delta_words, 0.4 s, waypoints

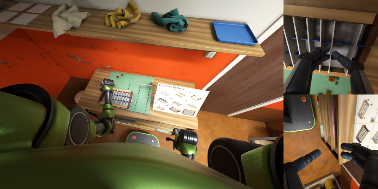R 247 783 49, 7 93 37, 17 -38 91, 45, tips 0 -32 130, 12 31 130, -12 30 130. L -330 870 445, 7 100 -1, -98 7 18, 6, tips 0 12 145, 12 -11 146, -12 -11 146. Base. Camera 1754, 0 89 46, 100 0 0

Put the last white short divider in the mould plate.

R right 0t500500499i500500500m500500500 L right 50 up 21 away 19 cw 12 tipleft 1 open 1t500501500i500500500m500500500 B500500500
